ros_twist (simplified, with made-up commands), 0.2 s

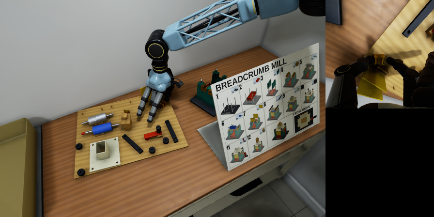R 773 85 39, -2 4 -100, -43 90 4, 37, tips 0 -31 175, 30 125 157, 0 29 178, -30 124 157. Base. Camera 220 311 653, 62 -25 -74, -45 -89 -8

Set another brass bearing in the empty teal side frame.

twist: {linear: {x: 0.000, y: 0.000, z: -0.010}, angular: {x: 0.00, y: 0.00, z: 0.00}}
gripper: {position: 0.036}
thumb: {thumb_x: 0.000, thumb_y: 0.000, thumb_z: 0.000}
index: {index_x: 0.000, index_y: 0.000, index_z: 0.000}
middle: {middle_x: 0.000, middle_y: 0.000, middle_z: 0.000}
ring: {ring_x: 0.000, ring_y: 0.000, ring_z: 0.000}
cmd_vel: {linear: {x: 0.000, y: 0.000}, angular: {z: 0.00}}
